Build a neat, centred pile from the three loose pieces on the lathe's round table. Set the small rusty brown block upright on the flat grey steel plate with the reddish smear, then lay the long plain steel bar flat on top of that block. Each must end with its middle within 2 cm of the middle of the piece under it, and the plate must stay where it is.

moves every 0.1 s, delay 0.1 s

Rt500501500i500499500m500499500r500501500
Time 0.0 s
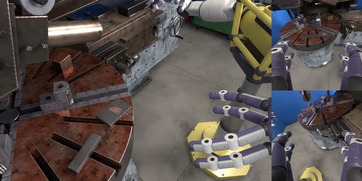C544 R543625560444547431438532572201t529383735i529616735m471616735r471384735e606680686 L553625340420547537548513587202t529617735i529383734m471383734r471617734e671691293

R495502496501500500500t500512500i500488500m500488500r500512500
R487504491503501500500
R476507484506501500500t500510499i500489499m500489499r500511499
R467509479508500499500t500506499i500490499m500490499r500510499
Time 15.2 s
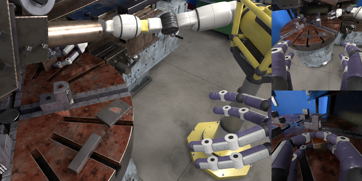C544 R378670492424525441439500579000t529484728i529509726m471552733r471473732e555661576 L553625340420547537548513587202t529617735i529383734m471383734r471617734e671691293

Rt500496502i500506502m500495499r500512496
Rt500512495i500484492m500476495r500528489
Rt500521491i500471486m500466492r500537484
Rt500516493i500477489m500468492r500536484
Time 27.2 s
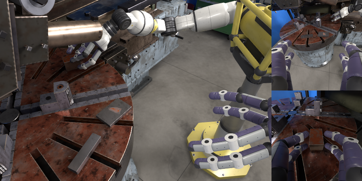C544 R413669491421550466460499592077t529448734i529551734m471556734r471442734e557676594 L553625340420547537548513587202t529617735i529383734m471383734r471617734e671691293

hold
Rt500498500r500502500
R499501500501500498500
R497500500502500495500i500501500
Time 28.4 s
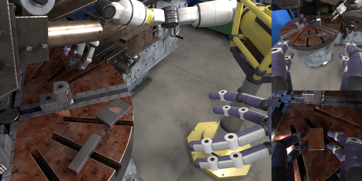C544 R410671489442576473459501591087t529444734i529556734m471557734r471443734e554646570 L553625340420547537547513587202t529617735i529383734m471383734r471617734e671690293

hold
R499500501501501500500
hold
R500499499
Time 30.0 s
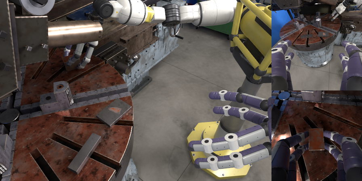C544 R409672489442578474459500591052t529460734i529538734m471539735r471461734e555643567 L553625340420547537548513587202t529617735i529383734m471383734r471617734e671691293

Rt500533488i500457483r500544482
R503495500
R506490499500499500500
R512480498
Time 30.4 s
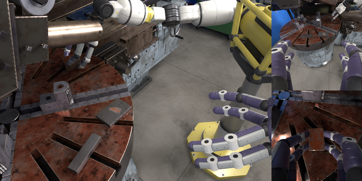C544 R410672489442578475459500591051t529461734i529538734m471538734r471462734e555644568 L552625340420547537548513587202t529617735i529383734m471383734r471617734e671691293

R520470496499498500500
R531460492499497500500
R542454491499496500500
R550463489499495501500e497510524
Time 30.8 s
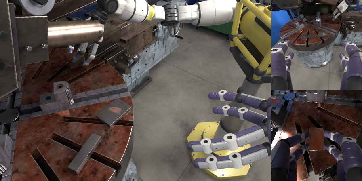C544 R421662487443578473457500590051t529461734i529538734m471538734r471462734e554646576 L553625340420546537548513587202t529617735i529383734m471383734r471617734e671691293

R554476489499494500500e499519523
R555490488499494500500
R554494486499494500500
R553496483498495499500
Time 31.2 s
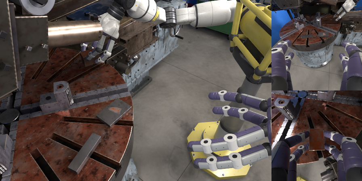C544 R444660482443576469451499587051t529461734i529538734m471538734r471462734e554658586 L552625340420546537548513587202t529617735i529383734m471383734r471617734e671691294

R553495479498495499500e503520505
R550496474499495499500e503517496
R546495468500494499500e502509489
R540492461500495500500e501501482
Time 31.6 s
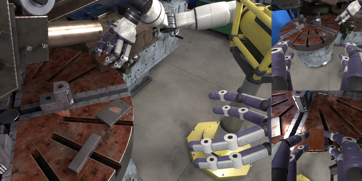C544 R464662471445576464446500584051t529461734i529538734m471538734r471462734e555667586 L552625340420547537548513587202t529617735i529383734m471383734r471617734e671691293

R536489456500495499500e500493473
R528487450501495499500
R520485447501495498500
R514485446501495499500
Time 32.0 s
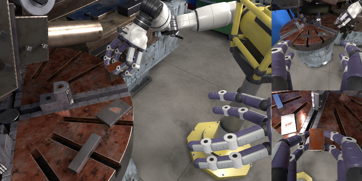C544 R475662451449578463440499580051t529461734i529538734m471538734r471462734e555662573 L553625340420547537548513587202t529617735i529383734m471383734r471617734e671690293

R510484447500495499500e505477457
R508483446500494500500e508481455 Le498503502
R506483448499493501500
R506484450498491502500
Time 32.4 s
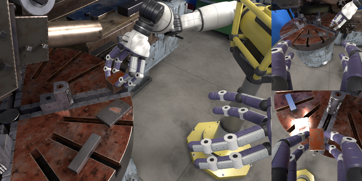C544 R478659428455580460434500575051t529461734i529538734m471538734r471462734e558653553 L552625340420547537548513587202t529617735i529383734m471383734r471617734e671690293

R506486456497491503500
R506487465496491503500
R505489474497493503500
R503489484497495503500
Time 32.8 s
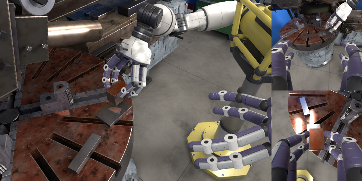C544 R480658411460580454425500566051t529461734i529538734m471538734r471462734e562647542 L553625340420547537548513587202t529617735i529383734m471383734r471617734e671691293

R503489492
R502490498498499502500
hold
hold
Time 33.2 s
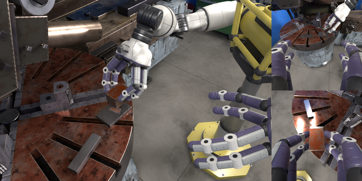C544 R480657408460578453423500564051t529461734i529538734m471538734r471462734e562647541 L553625340420547537548513587202t529617735i529383734m471383734r471617734e671691293

hold
R502492502
hold
R502491502499500501500
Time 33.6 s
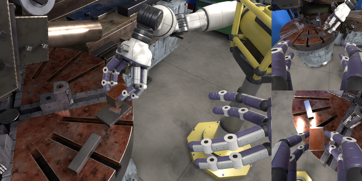C544 R480657408460578452423500564051t529461734i529538734m471538734r471462734e562647541 L553625340420547537548513587202t529617735i529383734m471383734r471617734e671691293

R503490502
hold
hold
hold
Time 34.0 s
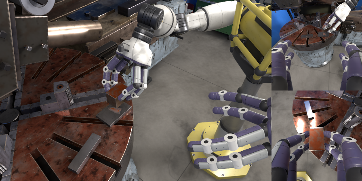C544 R480657408459578452423500564051t529461734i529538734m471538734r471462734e562647541 L553625340420547537548513587202t529617735i529383734m471383734r471617734e671691293

Re498493503
Re497491508
Re495478514
Re494473518
R502492501499499500500e494469519
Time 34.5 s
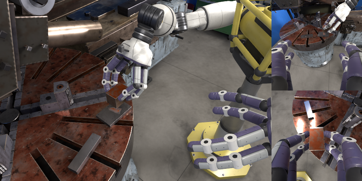C544 R480657408459578452424500565051t529461734i529538734m471538734r471462734e561641545 L553625340420547537548513587202t529617735i529383734m471383734r471617734e671691293

Re496472518
R503493503e497473515
Re498471513
Re500470513
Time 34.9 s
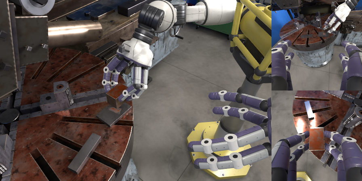C544 R480657408459578452423499564051t529461734i529538734m471538734r471462734e560630551 L552625340420547537548513587202t529617735i529383734m471383734r471617734e671691294

Re501469512
R499495501e501479504
R496497498e502491498
R494503494e502501489
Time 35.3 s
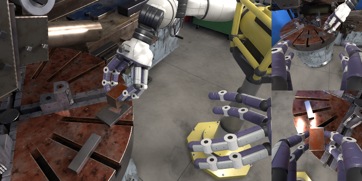C544 R480657408459578452423500564051t529461734i529538734m471538734r471462734e560623552 L553625340420547537548513587202t529617735i529383734m471383734r471617734e671691293

R492506491e503504486
R492507490e503505487
R493508492e502506487
R496507495e500505494
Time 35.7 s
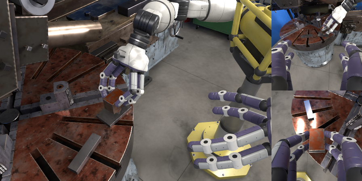C544 R476663403461578452423501563051t529461734i529538734m471538734r471462734e562626545 L553625340420547537548513587202t529617735i529383734m471383734r471617734e671691293

R499505498e499504501
R501501501e497502502
R501498502499500501500e497500503
Re498498504
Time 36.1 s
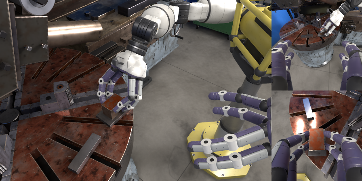C544 R475667401460578452423500564051t529461734i529538734m471538734r471462734e562628544 L552625340420547537548513587202t529617735i529383734m471383734r471617734e671691293

hold
hold
hold
R502493502t500528490i500461485m500462485r500539485 L494502501498502498500t500498500i500503500m500503500r500497500
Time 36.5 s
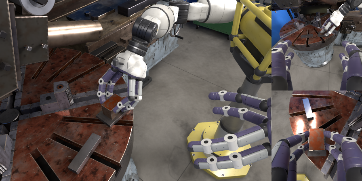C544 R475667402460578451423500564051t529461734i529538734m471538734r471462734e562628545 L553625340420547537548513587202t529617735i529383734m471383734r471617734e671691293

R501498500t500513496i500482495m500482495r500518495 L485506501497505496500t500488500i500512500m500512500r500488500
Rt500499500i500501500m500501500r500499500 L476510503495509495500t500488500i500512500m500512500r500488500
Rt500498500i500502500m500502500r500498500 L471513505494511495500t500490500i500511500m500511500r500489500
R501498501t500496500i500504500m500504500r500496500 L470515503493511496500t500494500i500511500m500511500r500489500
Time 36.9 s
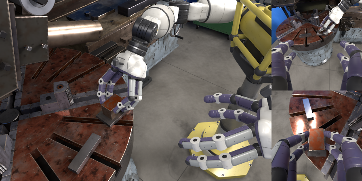C544 R475667401460577451423500564054t529460734i529540734m471540735r471460734e562628545 L545628341427554542557515581184t529605735i529395735m471395735r471605735e672678289

Rt500487500i500512500m500512500r500487500 L473515500494510497500t500495500i500511500m500511500r500489500
Rt500485500i500516500m500515500r500485500 L474515499495509499500t500494500i500511500m500511500r500489500
Rt500491500i500511500m500511500r500489500 L477514499495508500500t500493500i500511500m500511500r500489500e499475496
Rm500504500 L481512500495506500500t500492500i500511500m500511500r500489500e496482498
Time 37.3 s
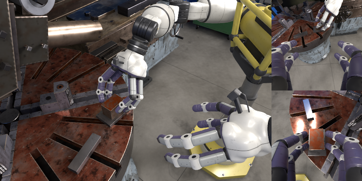C544 R475667402460577451423500564081t529446734i529553734m471553735r471447734e562628545 L534636342438562547570518569163t529597735i529409735m471409735r471591735e671663286

Rr500499500 L484510499495505500500t500492500i500511500m500511500r500489500e491490500
R500500500 L483511500496505500500t500491500i500511500m500511500r500489500e485498502
L481512499495505500500t500491500i500512500m500512500r500488500e476505505
L479510502494506500500t500491500i500512500m500512500r500488500
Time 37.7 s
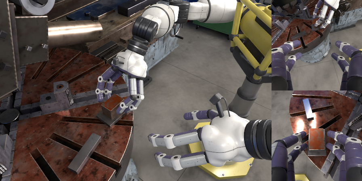C544 R475667402460578451423500564084t529445734i529555734m471555735r471445734e562628545 L528641341443566549577522561137t529586735i529423735m471423735r471577735e663662287

L477508504493506499500t500491500i500512500m500512500r500488500
R501498501 L475508505492507498500t500490500i500512500m500512500r500488500
R503494504 L471509504491508497500t500490500i500512500m500512500r500488500
R506488508 L467509504489509496500t500490500i500511500m500511500r500489500
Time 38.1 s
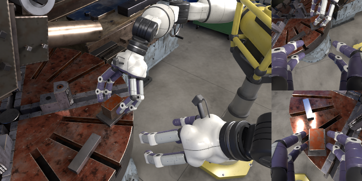C544 R475666402460578451423500564083t529445734i529555734m471555735r471445734e562627545 L518645342450572548583526549110t529573735i529438735m471438735r471562735e643665293

R510482514 L463508504488510495500t500489500i500505500m500505500r500495500
R517476520 L460508505487511495500t500489500i500504500m500504500r500496500
R524475527 L458508506487512495500t500488500
R530478533 L458508507486512496500t500496499i500509499m500509499r500491499e450473531
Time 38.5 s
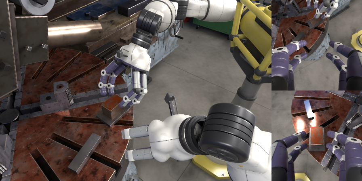C544 R481658408459577451423499564083t529445734i529555734m471555735r471445734e559623557 L503650344464582545592525529088t529559735i529446735m471446735r471554735e618659306

R534485537 L457508507485511497500t500498500i500501500m500501500r500499500e460464527
R536489538e493494547 L457509505485511499500t500498500e466459523
R536493538e496493545 L459508505485511500500t500497500e471459524
R536492537 L460508504485511500500e472460528
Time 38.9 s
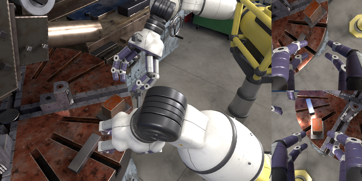C544 R495652424457576451424499565083t529445734i529555734m471555735r471445734e556620579 L486654346477590536597523504081t529554735i529448735m471448735r471552735e601642319

R536493537501499498500 L461507504485510500500
R537492538 L460507505485511500500
R533494534 L462508506484511500500
R526495528 L463507506484511499500
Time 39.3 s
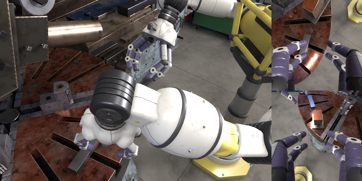C544 R511648439457575450424499565084t529445734i529555734m471555735r471445734e556618596 L470658347486596524597519482080t529553734i529448735m471448735r471553735e585628339

R517497518 L466506506484510500500
R512498511 L467507506483510500500
R506499506501499498500 L473506505484508501500
L478503504486506501500
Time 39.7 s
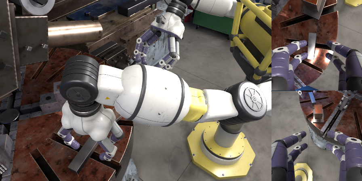C544 R518647447458576450423499564084t529445734i529555734m471555735r471445734e557617602 L457662349491599508592511462080t529553734i529448735m471448735r471553735e573616366

L485501501490504501500
L490500500493502501500
L494499499
hold
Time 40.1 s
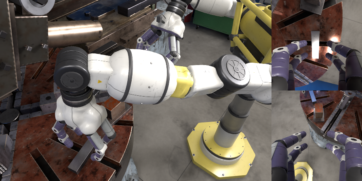C544 R518647447459576450423500564084t529445734i529555734m471555735r471445734e557617601 L453663350492600498590507456080t529553734i529448735m471447735r471553735e570611378

hold
hold
L499500500
hold
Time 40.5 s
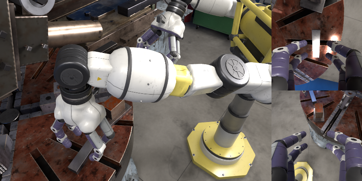C544 R518647447459577450423500564084t529445734i529555734m471555735r471445734e557617601 L452663350491600497590507456080t529553734i529448735m471447735r471553735e570611379

R500501500
R499502499 L499500499
R499502499
hold
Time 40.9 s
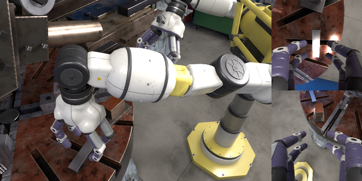C544 R518647447459577450423500564084t529445734i529555734m471555735r471445734e556617601 L452663350491600497590507456080t529553734i529448735m471447735r471553735e570611379

hold
hold
L498511500e502512487
L496521499e502519481
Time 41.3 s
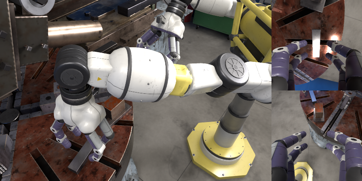C544 R518647447459576450423500564084t529445734i529555734m471555735r471445734e556617601 L452664350490599497590507456080t529553734i529447735m471447735r471553735e570612378

L495528497e501521483
L495526499e501517487
L497518501e501512491
L498510500
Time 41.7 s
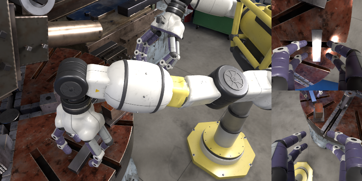C544 R518647447459576450423500564084t529445734i529555734m471555735r471445734e557617601 L450674350491600496590506457080t529553734i529447735m471447735r471553735e570619373

L498503500
L499501500
L499501500500499501500
L499501499
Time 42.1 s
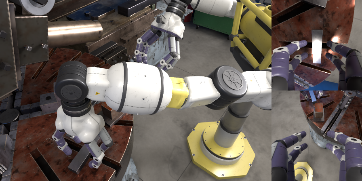C544 R518647447459576450423500564084t529445734i529555734m471555735r471445734e557617601 L450675350491600497590507457080t529553734i529447735m471447735r471553735e570620372

hold
Lt500495501i500506500m500506500r500494500
Lt500488500i500512500m500512500r500488500
Lt500488500i500512500m500512500r500488500
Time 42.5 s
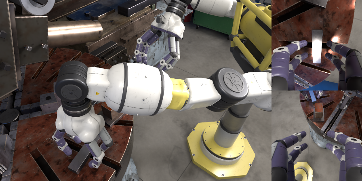C544 R518647447459576450423500564084t529445734i529555734m471555735r471445734e557617601 L450675350491600497590507457070t529548735i529453735m471453735r471547735e570620372

Lt500487500i500513500m500513500r500488500
Lt500488500i500512500m500512500r500488500
Lt500488500i500513500m500513500r500488500
Lt500488500i500513500m500513500r500487500
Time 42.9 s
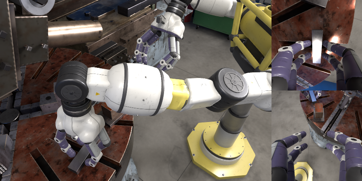C544 R518647447459577450423500564084t529445734i529555734m471555735r471445734e557617601 L450675350491600497590507457039t529532735i529468735m471468735r471532735e570620372

Lt500501500i500513500m500507500r500500499
Lt500489496i500516494m500516494r500484494
Lt500477490i500531486m500531486r500467486
L500500500t500467486i500541478m500542479r500453479
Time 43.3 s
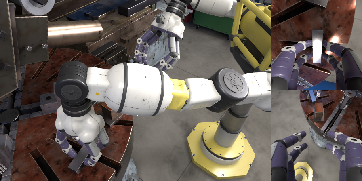C544 R518647447459577450423500564084t529445734i529555734m471555735r471445734e557617601 L450675350491600497590507457034t529532735i529472735m471472735r471531735e570620372

L501496502499501500500r500455479
L502490505r500456480
L504479510500502500500
L506468514500503501500
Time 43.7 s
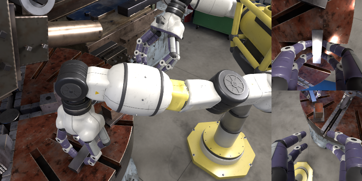C544 R518648446459577450423500564084t529445734i529555734m471555735r471445734e557617601 L450673351491600496590506456033t529531734i529472735m471472735r471530734e571620370

L510455520500504501500
L513451523500504500500
L516452528501505500500
L518455534501506499500
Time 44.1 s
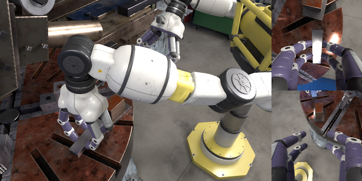C544 R518647447459577450423500564084t529445734i529555734m471555735r471445734e557617601 L455655361490599496586507450033t530531734i529472735m471472734r471530734e574615366

L520466538501506499500
L521476546502506499500e506499490
L522486549502506499500e506500488
L523491550502506498500e508493490
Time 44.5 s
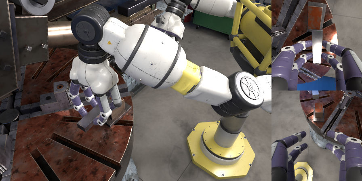C544 R518648446459577450423500563084t529445734i529555734m471555735r471445734e557618601 L463646379488599496582508443033t530531734i529472735m471472734r471530734e576615359

L522494548502506498500e510484491
L521497543502506498500e510480493
L517501532503505498500e508484494
L512504523503504498500e505494496
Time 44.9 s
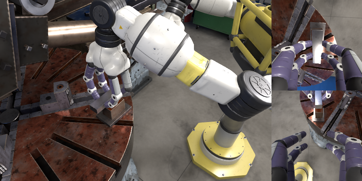C544 R518647447459576450423500564084t529445734i529555734m471555735r471445734e557618601 L472647397488599496577506437033t530531734i529472735m471472734r471530734e580609355

L507505512e502501497
L503502505503501498500e501502499
L501499501e499502501
Le499501502
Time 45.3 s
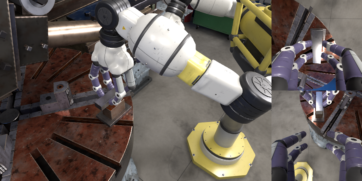C544 R518647447459577450423500564084t529445734i529555734m471555735r471445734e556617601 L474650400490599498576507435033t530531734i529472735m471472734r471530734e581610353

L501496501
hold
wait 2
L501495501
L502494501
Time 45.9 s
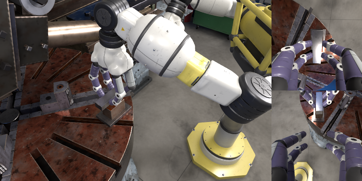C544 R518647447459577450423500564084t529445734i529555734m471555735r471445734e557617601 L474650400490600499576507435033t530531734i529472735m471472734r471530734e580611354

hold
hold
hold
L500502500
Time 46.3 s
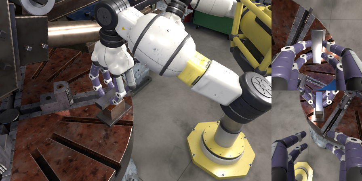C544 R518647447459577450423500564084t529445734i529555734m471555735r471445734e557617601 L474649400490600499576507435033t530531734i529472735m471472734r471530734e580610354

L500508500
L500512500e502506495
L500510500500499500500e503504495
L501505500e502502497
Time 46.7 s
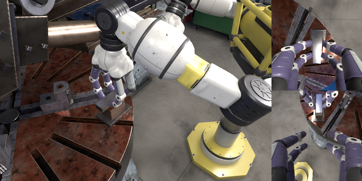C544 R518648447459577450423500564084t529445734i529555734m471555735r471445734e557618601 L474654400490599499576507436033t530531734i529472735m471472734r471530734e581613352

L501500501e501501499
hold
hold
hold
L500501500t500484495i500522492m500522492r500477492
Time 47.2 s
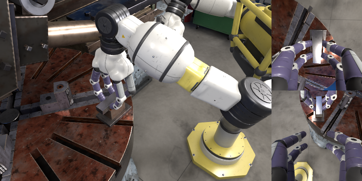C544 R518647447459577450423500564084t529445734i529555734m471555735r471445734e557617601 L474656400490600499577507436033t530531734i529472734m471472734r471530734e581614351

Lt500501500i500501500m500501500r500499500
Lt500502500i500498500m500498500r500502500
Lt500504500i500497500m500497500r500504500
Lt500510500i500488500m500488500r500509500
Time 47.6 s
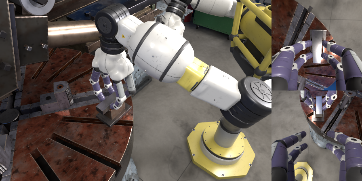C544 R518647447459577450423500564084t529445734i529555734m471555735r471445734e557617601 L474656400490600499577507436038t530533734i529470735m471469735r471533735e581614352

Lt500518500i500479499m500479499r500518499
Lt500512500i500484500m500484500r500513500
Lt500504500i500492500m500493500r500507500
Lt500499500
